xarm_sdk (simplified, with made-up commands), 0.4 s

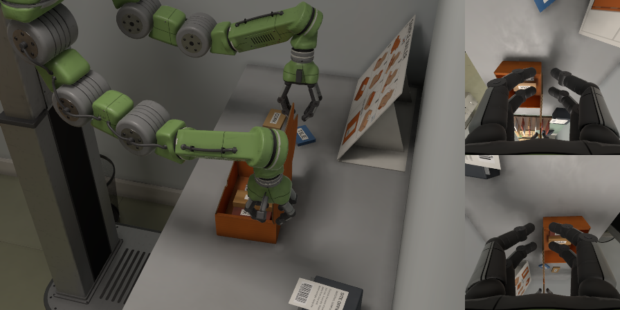R 609 -260 185, -2 26 -97, -100 -6 1, 21, tips 18 -19 146, 18 18 146, -18 18 145, -18 -18 145. L 589 117 187, 1 -26 -97, 100 6 0, 22, tips 18 20 146, 18 -18 145, -18 -18 145, -18 19 145. Base. Camera 867 -1279 1253, -24 72 -65, 96 29 -4
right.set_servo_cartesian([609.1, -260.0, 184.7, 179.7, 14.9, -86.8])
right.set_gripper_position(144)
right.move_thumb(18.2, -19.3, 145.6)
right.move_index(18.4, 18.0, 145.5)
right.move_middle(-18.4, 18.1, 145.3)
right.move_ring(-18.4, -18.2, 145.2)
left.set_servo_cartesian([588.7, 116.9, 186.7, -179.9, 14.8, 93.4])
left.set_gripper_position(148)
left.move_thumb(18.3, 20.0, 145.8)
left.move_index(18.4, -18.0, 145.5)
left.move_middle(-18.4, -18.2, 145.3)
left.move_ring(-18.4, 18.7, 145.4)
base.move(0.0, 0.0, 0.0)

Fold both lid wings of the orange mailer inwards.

right.set_servo_cartesian([606.9, -223.6, 185.4, 179.6, 15.0, -86.8])
right.set_gripper_position(89)
right.move_thumb(18.2, -14.7, 146.4)
right.move_index(18.4, 13.3, 146.2)
right.move_middle(-18.4, 14.7, 146.7)
right.move_ring(-18.4, -14.8, 146.6)
left.set_servo_cartesian([590.3, 81.7, 186.9, -180.0, 15.3, 93.3])
left.set_gripper_position(51)
left.move_thumb(18.3, 12.1, 144.0)
left.move_index(18.4, -8.7, 143.3)
left.move_middle(-18.4, -9.0, 142.9)
left.move_ring(-18.4, 8.4, 143.2)
base.move(0.0, 0.1, 0.0)
